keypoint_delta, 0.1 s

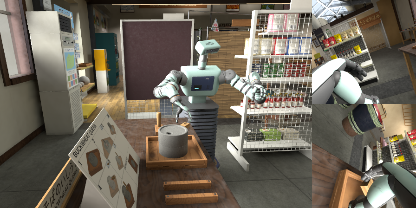R 142 403 1079, -17 94 -29, 86 0 -51, 50, tips 12 9 105, 18 70 105, 9 73 105. L 627 314 1235, -33 82 -47, -32 37 87, 47, tips 13 -9 104, 17 -69 105, 3 -69 105. Base. Camera 517, 0 26 96, 100 2 0

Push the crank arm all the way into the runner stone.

R497501497502499498493499500t500500500i500500500m493495500 L499500499502499496499502504t500500501i500500500m500500500 B500500500
